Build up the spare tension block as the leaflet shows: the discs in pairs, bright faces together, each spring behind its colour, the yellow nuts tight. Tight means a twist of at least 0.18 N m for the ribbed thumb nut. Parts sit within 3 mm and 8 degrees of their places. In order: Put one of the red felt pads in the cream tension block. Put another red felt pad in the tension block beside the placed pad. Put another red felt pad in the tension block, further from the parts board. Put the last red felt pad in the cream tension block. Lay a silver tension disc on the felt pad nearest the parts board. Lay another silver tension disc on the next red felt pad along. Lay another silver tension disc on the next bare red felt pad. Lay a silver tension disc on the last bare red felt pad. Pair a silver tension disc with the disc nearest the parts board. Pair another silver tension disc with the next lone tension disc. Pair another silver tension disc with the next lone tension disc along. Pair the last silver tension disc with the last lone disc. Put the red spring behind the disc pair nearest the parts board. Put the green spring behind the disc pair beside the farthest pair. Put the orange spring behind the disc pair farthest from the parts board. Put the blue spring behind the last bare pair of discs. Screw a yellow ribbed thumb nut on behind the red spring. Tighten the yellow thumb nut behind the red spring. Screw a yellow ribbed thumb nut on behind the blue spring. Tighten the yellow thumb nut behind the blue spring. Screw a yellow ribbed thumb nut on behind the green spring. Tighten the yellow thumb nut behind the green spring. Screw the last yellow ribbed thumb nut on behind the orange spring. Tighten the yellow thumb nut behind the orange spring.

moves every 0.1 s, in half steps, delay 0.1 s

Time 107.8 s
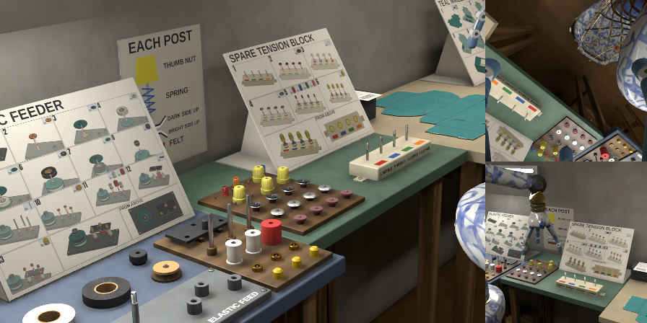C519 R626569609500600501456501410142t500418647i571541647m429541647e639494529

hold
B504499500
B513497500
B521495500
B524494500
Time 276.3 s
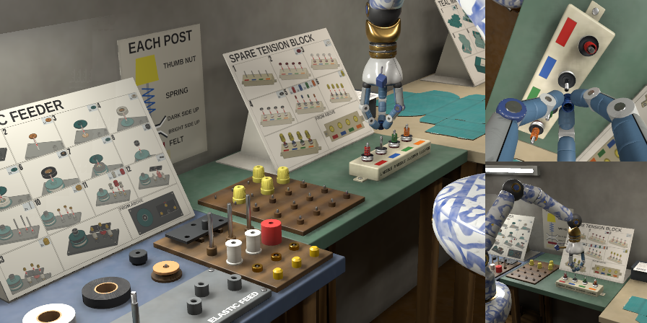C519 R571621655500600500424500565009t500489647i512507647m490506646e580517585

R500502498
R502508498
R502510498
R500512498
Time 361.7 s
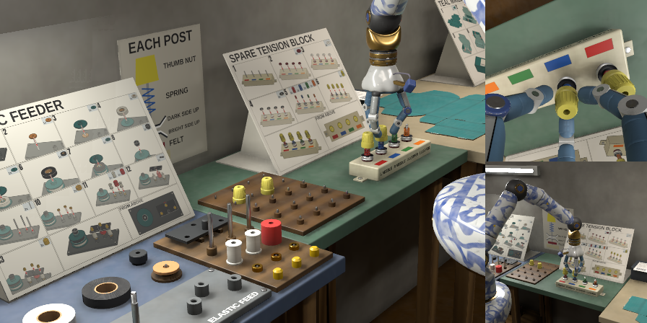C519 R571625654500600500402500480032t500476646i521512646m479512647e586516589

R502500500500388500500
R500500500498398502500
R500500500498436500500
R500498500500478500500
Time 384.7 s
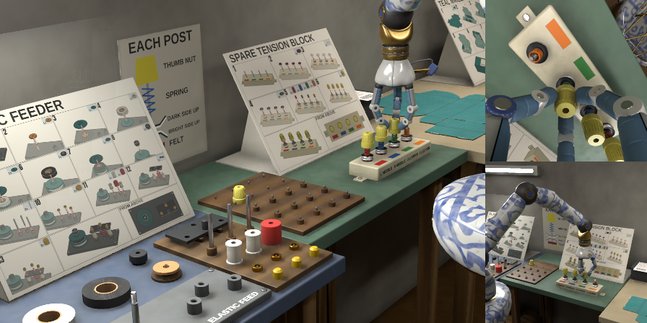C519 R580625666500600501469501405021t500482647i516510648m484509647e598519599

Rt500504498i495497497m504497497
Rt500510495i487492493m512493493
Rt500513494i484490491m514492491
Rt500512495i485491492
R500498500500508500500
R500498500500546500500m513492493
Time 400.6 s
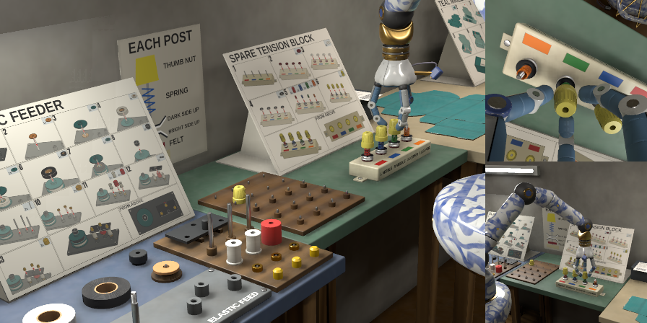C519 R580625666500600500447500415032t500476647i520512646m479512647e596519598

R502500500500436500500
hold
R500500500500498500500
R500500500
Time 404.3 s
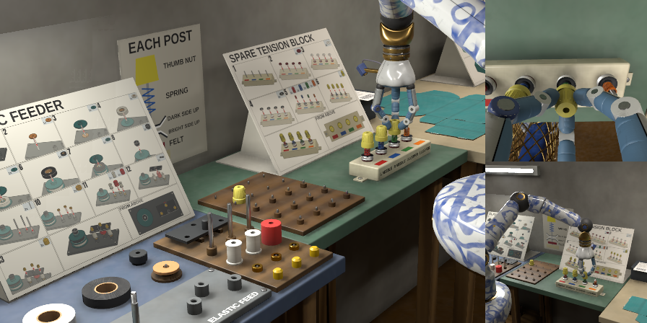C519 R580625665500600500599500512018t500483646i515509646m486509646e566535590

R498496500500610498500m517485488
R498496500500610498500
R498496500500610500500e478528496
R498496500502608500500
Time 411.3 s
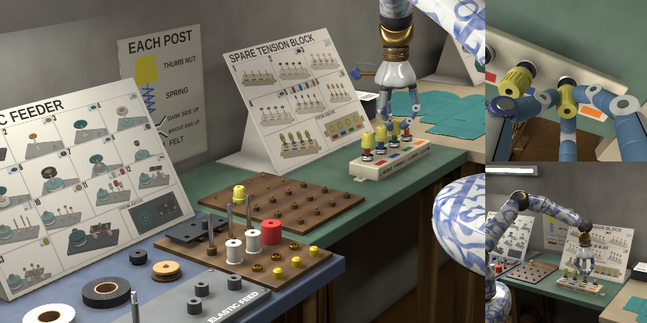C519 R580626665500600500585500553018t500484646i517505647m487511646e568533591

R502498500500606498500i474495487m514484490e474526495
R502498498500602498500
R500498498500604500500i474500487m512481490
R502498498500606500500i473502487e480526496
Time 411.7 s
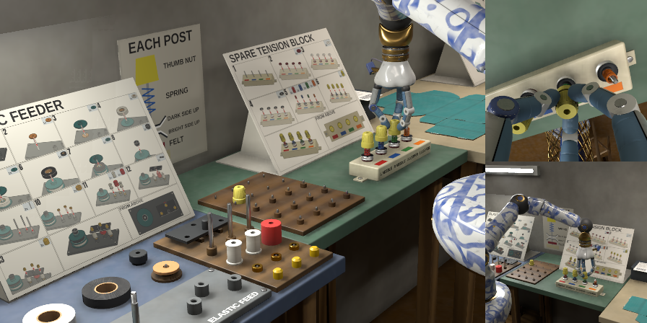C519 R580626666500600500598500479017t500484646i517501646m489513645e564538590

R502498498500582500500i473503487m510478489
R500498496500538500500t501514492i472505487m509477489
R502498496500510500500
Rt501514493i472506488m508475489
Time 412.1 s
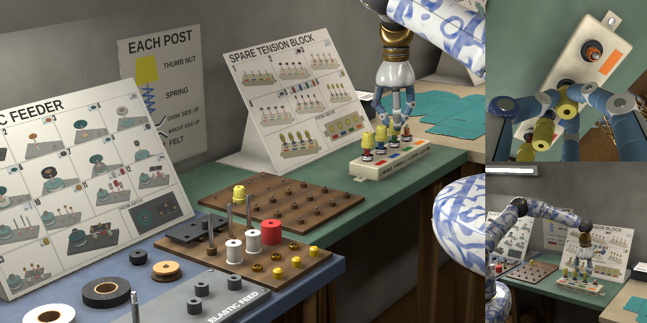C519 R580626666500600500578500437017t500484646i516500646m489514645e562541590

hold
R500496496t501507496i487499494m505487495
Rt500501500i500499500m501500500
R500492496t500499500i501501500m499501500
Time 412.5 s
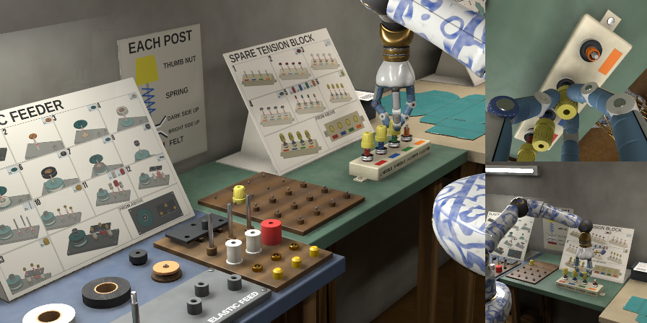C519 R580626666500600500578500437018t500484646i517500646m489513645e562541590

R500486498t500499500m498501500
R502480500t500499499i500503499m497501500
R502474500500498500500t500498499i500503499m497501500
R494468495500492500500t500493500i505508500m493501501
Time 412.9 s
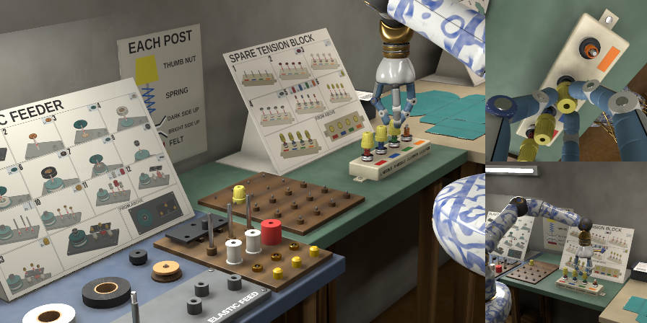C519 R580623666500600500578500437023t500481646i519501646m487515646e562539589

R485462488500484500500i504509501m493499501
R472468479500472500500i503508501m494498501
R457480469498456500500i500505500m496498500
R442492459498438498500i500503500e485482458
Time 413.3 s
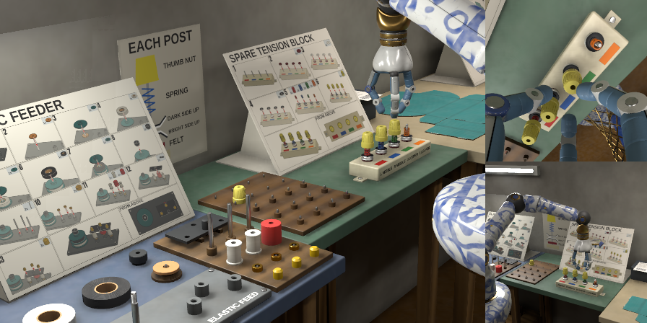C519 R575616662500600500587501451034t500475646i522510646m480514647e562533583

R431500452500420500500e485480452
R424506445500406500500e489476451
R420508443498398500500e495474453
R414510440498392500500e499474456
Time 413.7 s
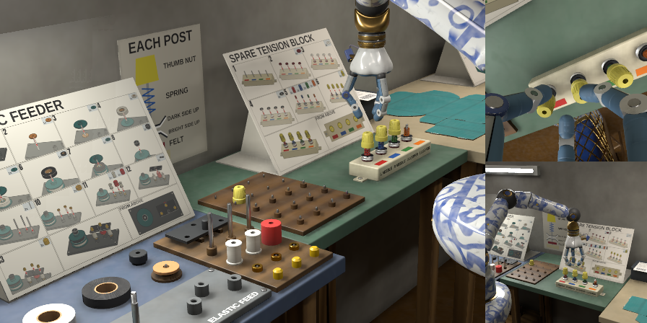C519 R560616651500600501599500511035t500474646i522512646m478513646e559528572

R412508440498390500500e500478460
R414508440498392502500e502482464
R416508440498394502500e501486470
R414510440498392500500
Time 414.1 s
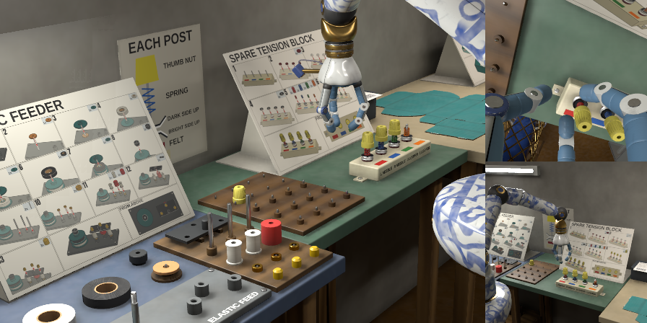C519 R541618638500600500559500581035t500474646i522512646m478513646e559524564

R416510440498392500500
R416510442498392502500
R414508440498392502500
R412508440500392502500e489506487
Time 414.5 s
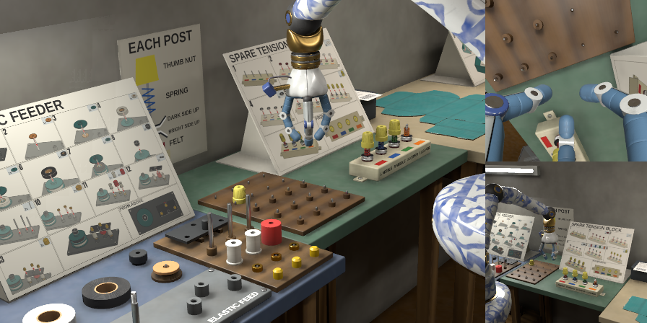C519 R522620625501600500480500598035t500474646i522512646m478513646e559523560

R414508440500392502500e485512488
R416510440498396502500
R422510445498408500500
R427512450500424500500
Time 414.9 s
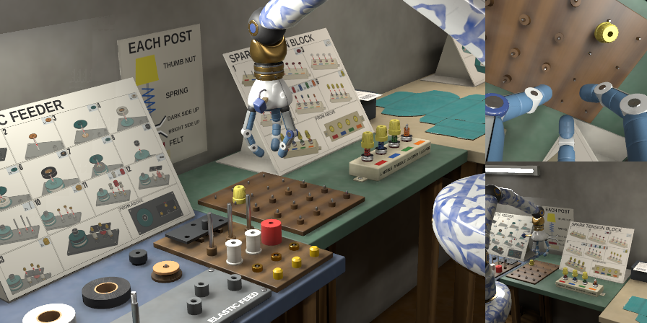C519 R504622611501600500417500555035t500474646i522512646m478513646e555527559

R437514455500450502500
R451520466498472502500
R472530481
R485530490500498502500
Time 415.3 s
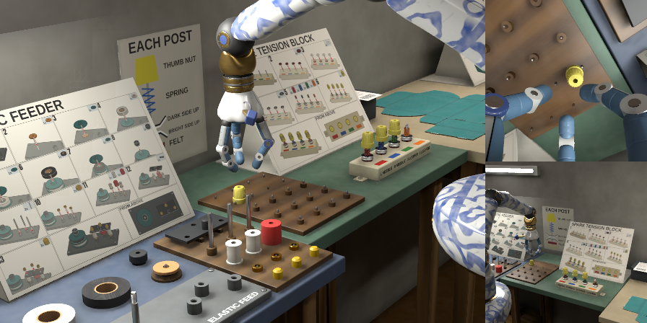C519 R492626603501600500403501524035t500474646i522512646m478513646e551533558

R494522497
R502514500
R502506500500500500500
hold
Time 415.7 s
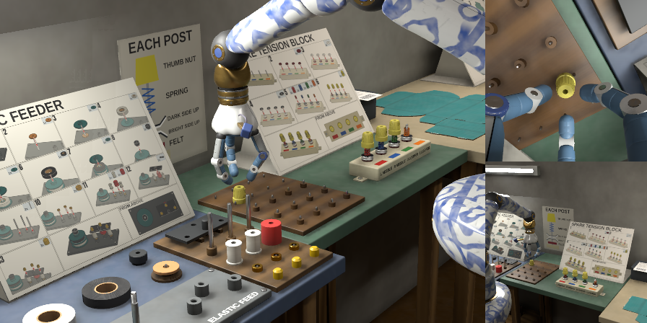C519 R490631602500600500403500524035t500474646i522512646m478513646e550534558

hold
hold
R502504500
R502510500
R502520500
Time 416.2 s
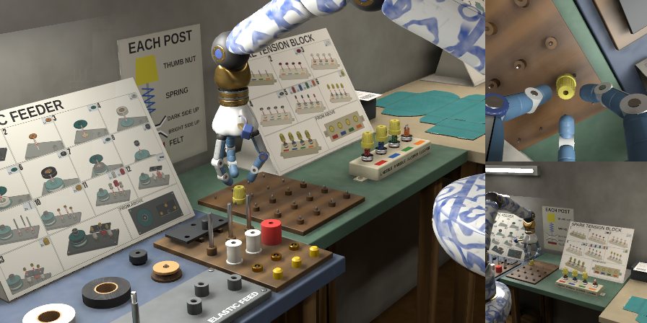C519 R491631602500600500403500524035t500474646i522512646m478513646e550535558

R502526500
R500524500
R500520500
R500516500
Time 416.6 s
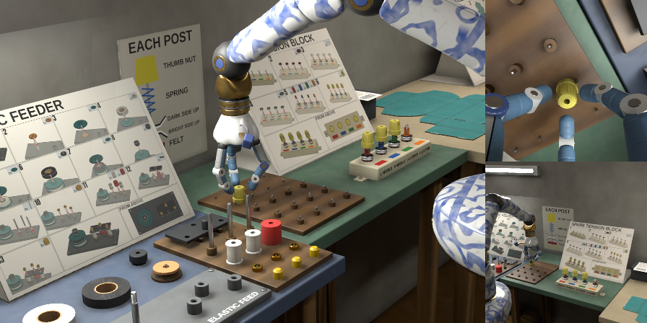C519 R491636602500600500403500524035t500474646i522512646m478513646e549537559

R500510500
hold
hold
hold
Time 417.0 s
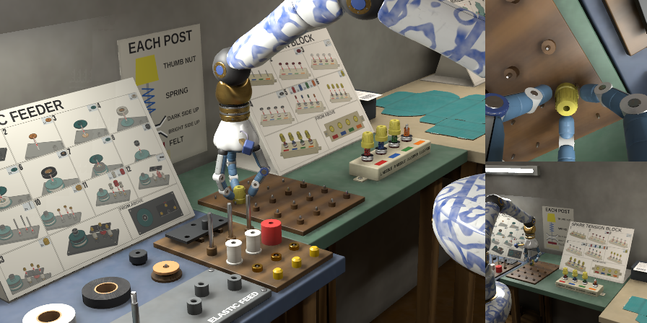C519 R491638602500600500403500524035t500474646i522512646m478513646e548538559

Rt500504500i496498500m504497500
hold
Rt500504500i496498500
Rt500504500i496498500m504498500
Rt500504500i496498500m504498500
Rt500504500i496498500m504498500
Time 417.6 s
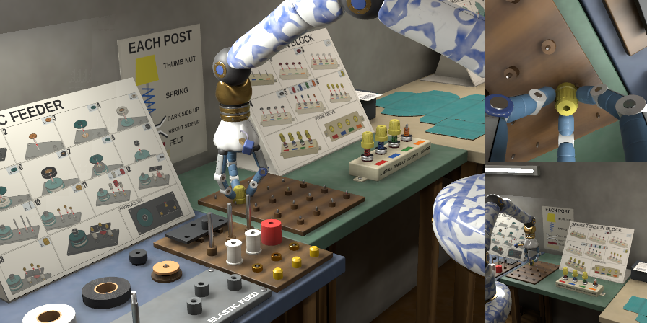C519 R491638602500600500403500524024t500480646i518510646m483510646e548538559

Rt500504500i496498500m504498500
Rt500500499i498499499m501499499
Rt500504498i493496497m506496497
Rt500508496i488493494m511493494
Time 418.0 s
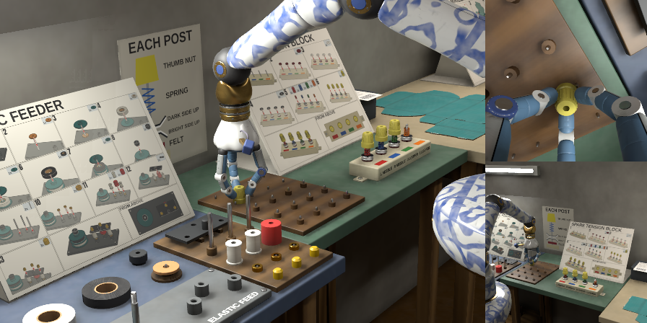C519 R491638602500600500403500524021t500481646i516509647m485509646e548538559

Rt500511495i486492492m514493492
Rm513493493
R500496500
R500488500t500510496m512494494
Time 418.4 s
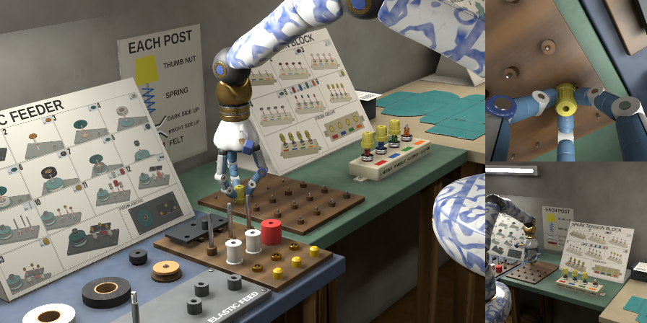C519 R491638602500600500403500524018t500482646i515509646m486508646e548538559

R500476500
R502466500
R504454500
R506442505500498500500e513474489
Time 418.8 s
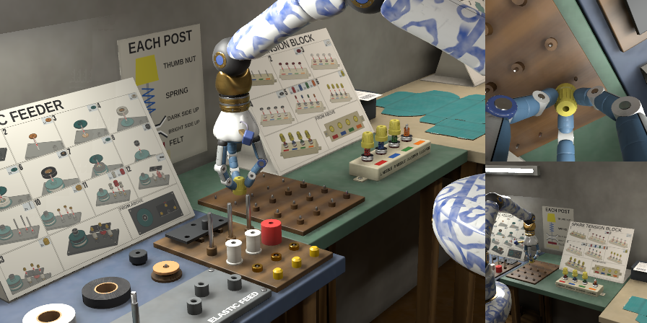C519 R491631602500600500403500524018t500482646i515509646m486508646e551534558

R519438514500492500500
R541442531500484500500
R561454547498474500500
R576470557498462500500
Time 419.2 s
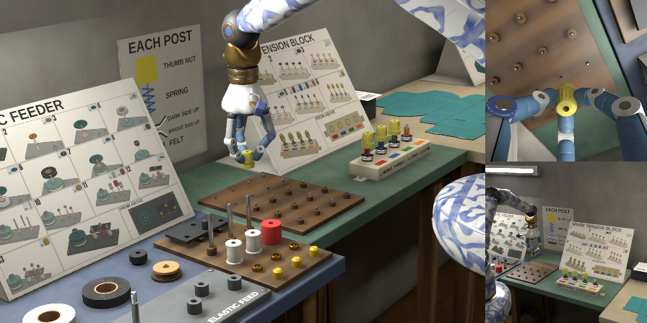C519 R499619608499600500401499512018t500482646i515509646m486508646e557525560

R583484564500456498500i488491493
R585488564500454498500
R585490564500452498500
R587490566500452498500
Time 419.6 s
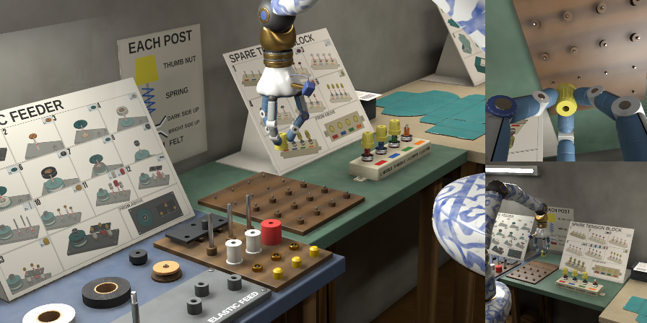C519 R518616622500600500403500477018t500482646i515508646m486508646e567518568

R585488566500452500500
R585488564498452500500e538486535
R585490564500452498500
R585490564500452498500
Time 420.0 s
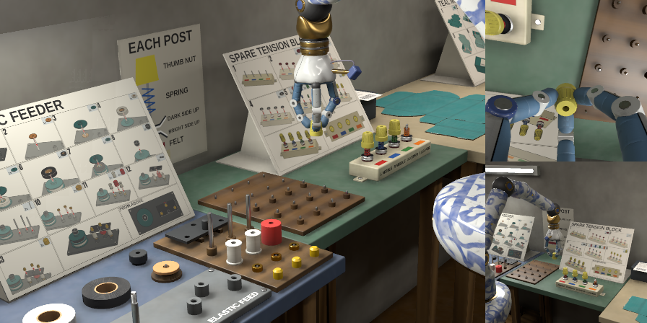C519 R536614637500600500417500444018t500482646i515508646m486508646e576514576

R587490566500452500500
R587490566500452500500
R585490564500452500500
R585488564500452500500
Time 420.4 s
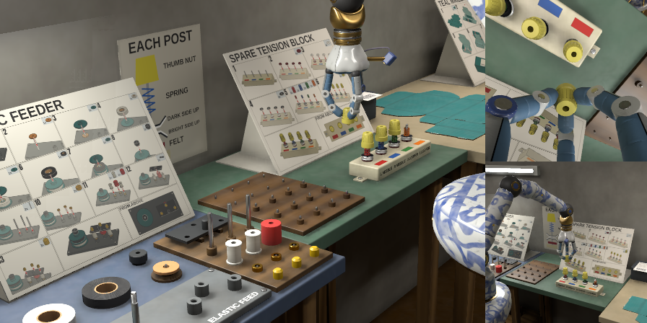C519 R555611651500600500443500418018t500482646i515508646m486508646e586513585

R585490566500454500500
R585490564500454500500
R582490562500456500500
R576490559500462500500e530516534
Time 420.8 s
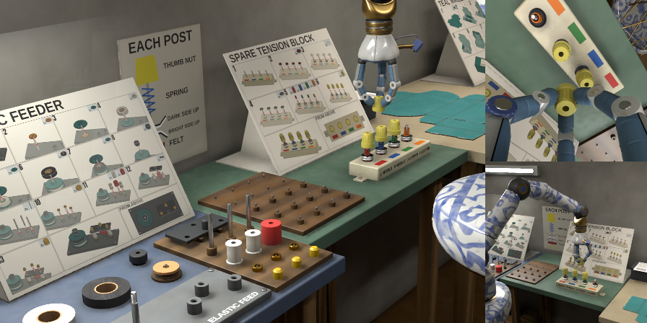C519 R574609665500600499474499403018t500482646i516508646m486508646e595516593

R570496554502470500500e525520531
R561502547502482500500e523518529
R546510535500490498500e519518526
R530522521e510516519
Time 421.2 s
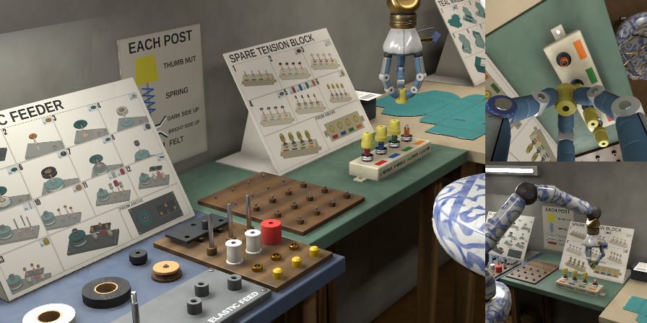C519 R587609676500600499490499400018t500482646i516508646m486508646e600520600

R513528510e505512513
R504522502502500500500m512495494e505506507
R500514500e506502503
hold
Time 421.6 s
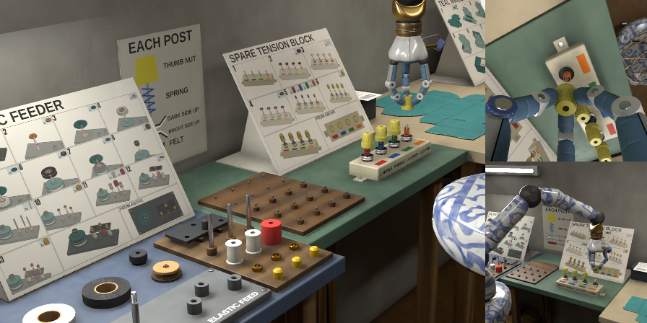C519 R589614677500600500491500400018t500482646i516508646m486508646e601522603

R500500500
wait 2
R500502498
R498506498
R498514498
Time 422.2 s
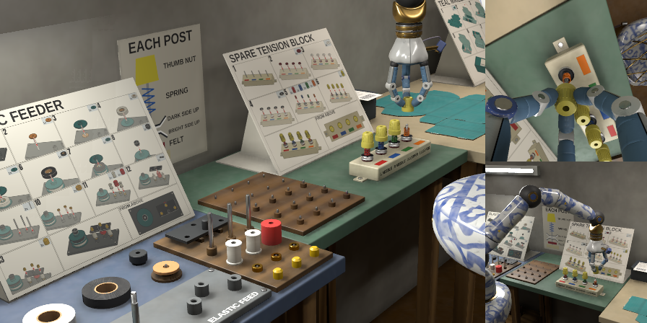C519 R589615677500600500491500400019t500482646i516508646m486508646e601522603

R500522498
R500526498e513506510
R500528500
R502520500
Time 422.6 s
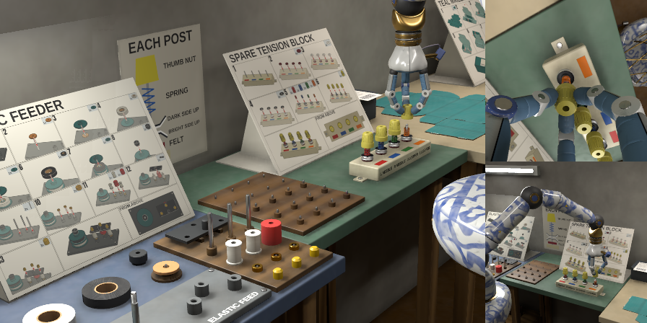C519 R589621677500600500491500400019t500482646i516508646m486508646e603524604

R500514500
R500510500
R500508500
R500506500
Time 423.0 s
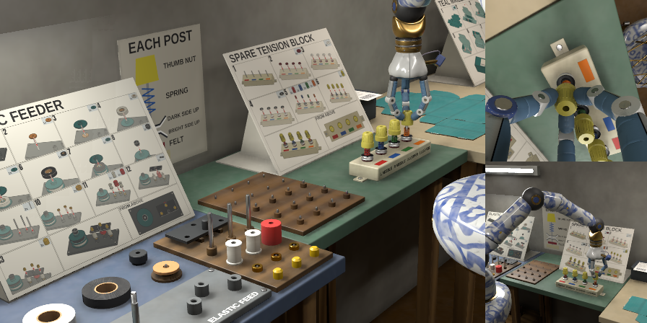C519 R589623677500600500491500400019t500482646i516508646m486508646e603525605

R500506500
hold
hold
R500500500500546500500t500512495i484490491m514492493
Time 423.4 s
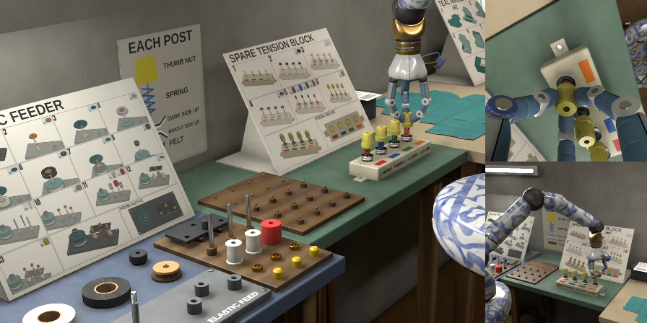C519 R589624677500600500491500400018t500482646i516508646m486508646e603525605

R500500500500592500500t500514493i481488488m517490490
R500500500500610500500t500515493i480489488
R500500500500612500500
R500500500500610498500t500515492
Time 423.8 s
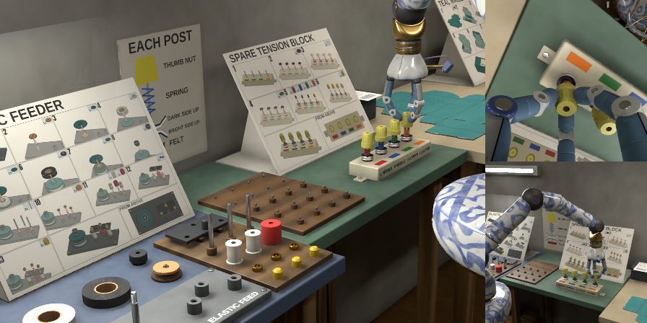C519 R589624677500600500424500434018t500482646i516508646m486508646e598526604

R500500500500610498500e466508494
R500500498500610500500
R500500498500610500500
R500500498500612498500
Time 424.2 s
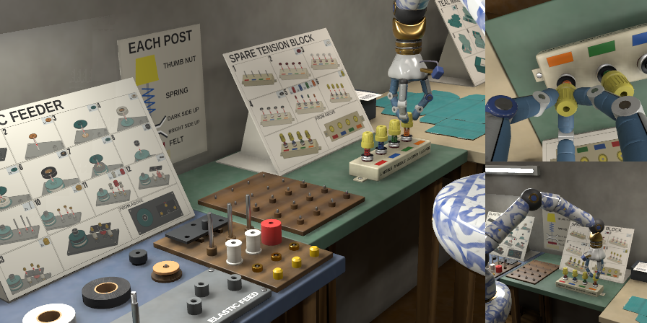C519 R589624677500600500401500512018t500483646i515508646m486508646e592527603

R500500498500610498500
R500500500500610500500e470514495
R498498500502608500500
R498498498502610498500
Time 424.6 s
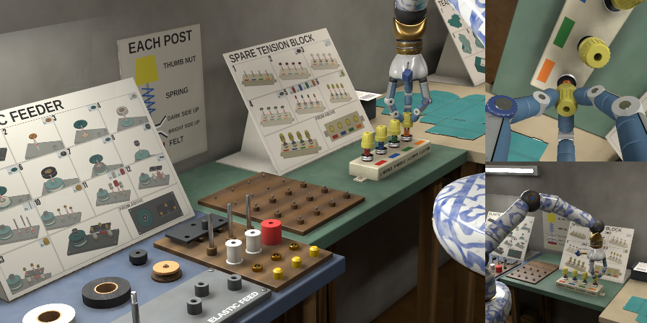C519 R589624677500600500442500581018t500483646i515508646m486508646e586530602

R498500500500610500500
R498500500500612500500
R498498500500610500500
R498498500502610500500e472518495
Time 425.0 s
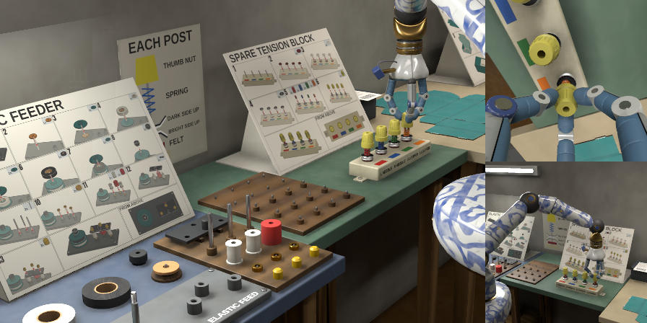C519 R589624677500600500522500598018t500483646i515508646m486508646e581533602

R498498500502610498500
R498498502500610498500
R498498502500608500500
R498498502502612500500i481488488m518491489
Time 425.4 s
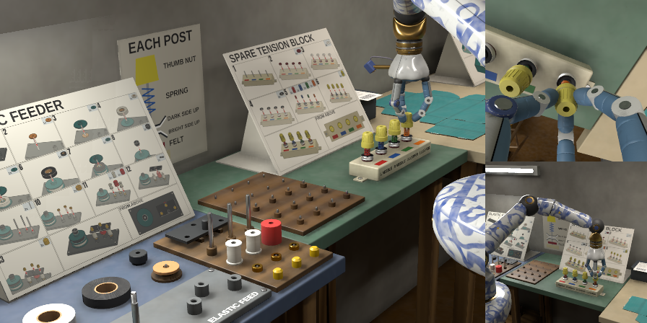C519 R589624677500600500587500549018t500483646i515509646m486508646e575537601

R498498502502610500500e476522497
R498498502502610500500
R500498502500612500500
R500498502500608500500
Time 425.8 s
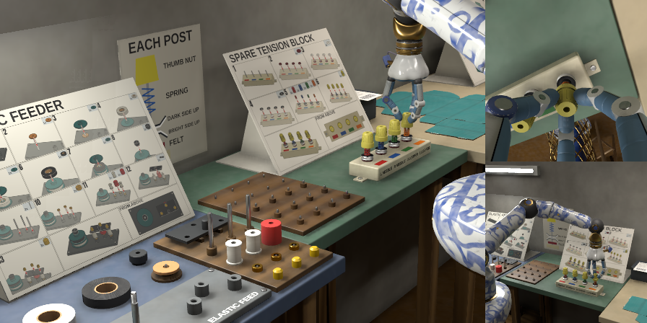C519 R589625676500600500598500478018t500483645i515509646m486508646e572540600

R500498502500610498500
R500498502502610498500e482524498
R500498502502612500500
R500498502500610500500
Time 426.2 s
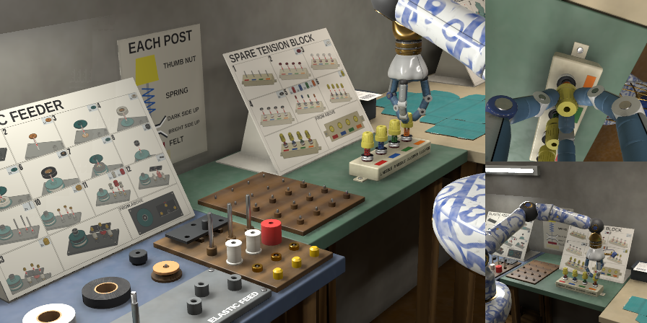C519 R589625677500600500550500413018t500483645i516509646m486509646e568545600

R502498502500602500500e490520501
R502498502500564498500
R502498500500524500500
R502498500500504500500
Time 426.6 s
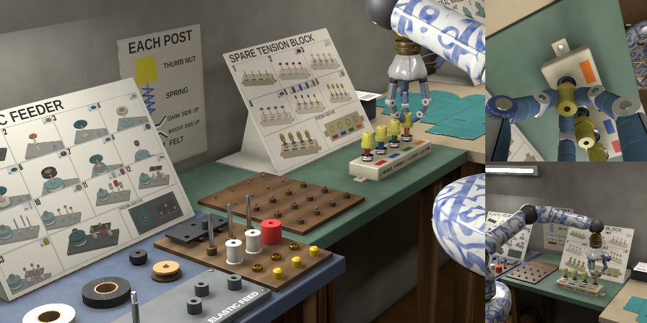C519 R589625677500600500492500400018t500483645i516509646m487509646e566549600

hold
Rt500510495i484491491m513493492
R502498500500502500500t500504499i494497498m505497498
R500498502500504500500t500499500i501500500m499500500
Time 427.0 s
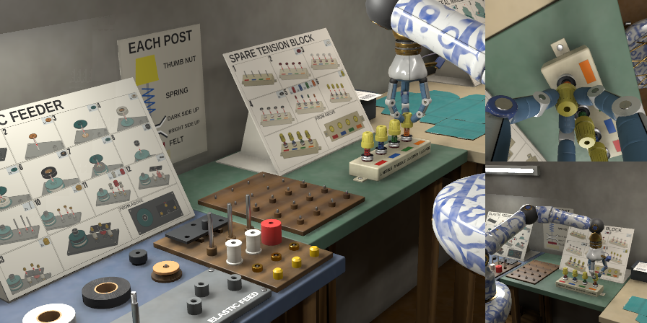C519 R589625677500600500491500400019t500483646i516509646m486509646e566549600

R500498502500498500500t500499500i501500500m499501500
R500498500500486500500t500498500i501500500m499501500
R500498500500448500500t500498499i501500499m498501499
R500500500500410500500t500497499i503501499m498501499e508486501
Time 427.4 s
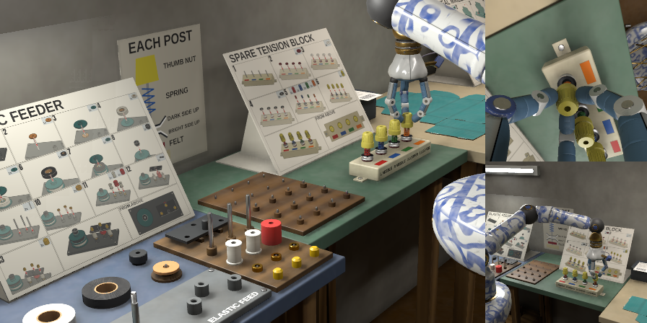C519 R589624677500600500508500400023t500481646i518510647m484510646e567548600

R500500500500392500500t500498500i503501499m498501499
R500500500500390500500
R500500498498390500500t500498501i501501500m497501501e514482502
R500500498498390502500t500498501
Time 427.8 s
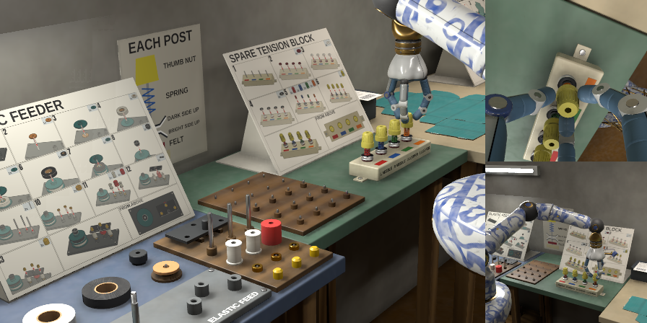C519 R589625677500600500579500439028t500478646i521511646m482511646e570544600

R500500500500390502500i500501501
R500498500500388500500t500498501e514480500
R500498498500390500500m499501500
R498500500500390500500
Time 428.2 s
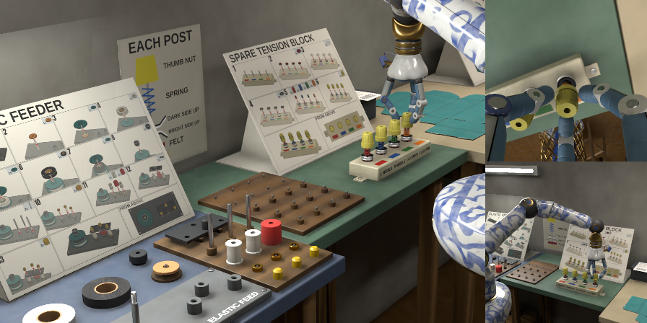C519 R589625677500600500599500517031t500476647i521512647m480512646e573539600

R500498500500390502500e518482502
R502498500498390502500
R500500498498390500500
R500500500500388500500
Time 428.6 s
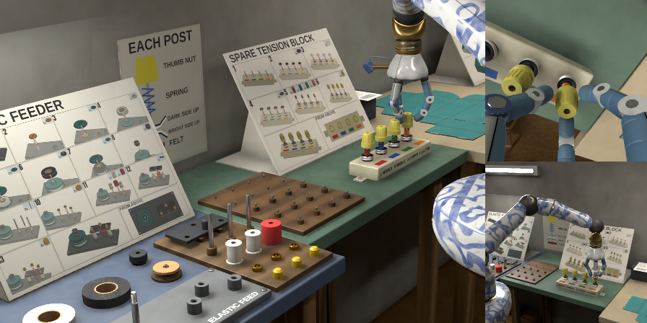C519 R589625677500600500553500585032t500476647i521512647m479512646e578535601

R500500500500390500500
R502500500500390500500
R502500500498390502500e522488504
R500498498498390502500
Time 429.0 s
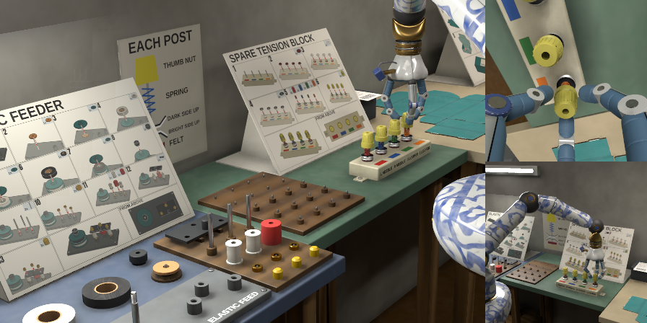C519 R589624677500600500473500596032t500476647i521512647m479512646e583531602

R500500500500390500500
R500500500500388500500
R500500500498388500500
R500500500498390500500
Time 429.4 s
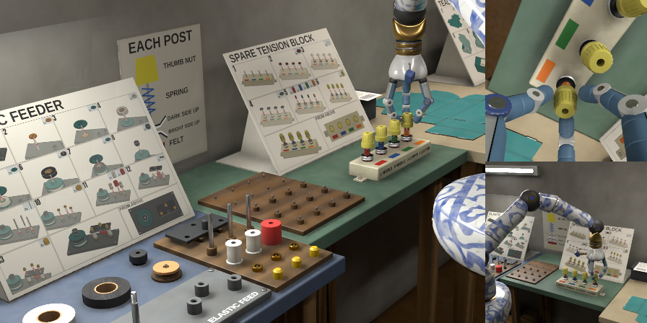C519 R589625677500600500410500544032t500476647i521512647m479512646e589528603

R500498500500390502500
R500498500500390502500e522492502
R500500500500390500500i501500500
R498500500500390500500
